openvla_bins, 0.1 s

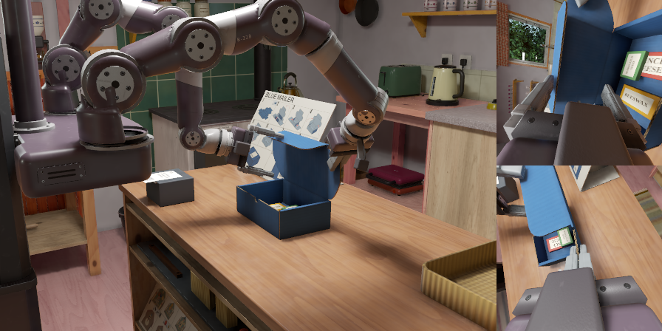R 211 -4 1274, -20 54 82, 95 -10 29, 6. L 67 -29 1390, 95 21 25, -24 96 12, 94. Base. Camera 516, -1 -96 -26

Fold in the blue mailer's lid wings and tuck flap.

128 128 128 128 128 128 0 132 134 132 128 128 128 255 128 128 128
